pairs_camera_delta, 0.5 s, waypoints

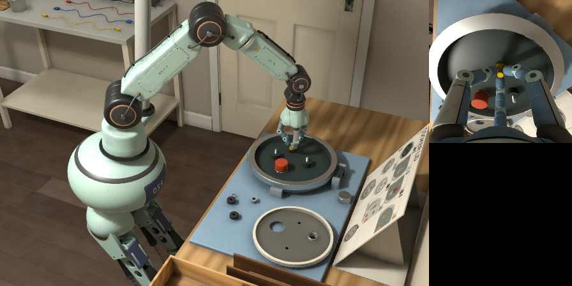R 268 0 1871, 3 80 60, 90 24 -37, 13, tips 0 -15 146, 13 7 146, -12 7 146. Base. Camera 2045, -3 -80 -60

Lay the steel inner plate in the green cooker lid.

position x=-6 y=+5 z=-59 grip=+78 thumb thumb_x=+0 thumb_y=-44 thumb_z=+0 index index_x=+39 index_y=+22 index_z=+0 middle middle_x=-39 middle_y=+23 middle_z=+0 | base forward=+0 left=+0 turn_left=+0.0
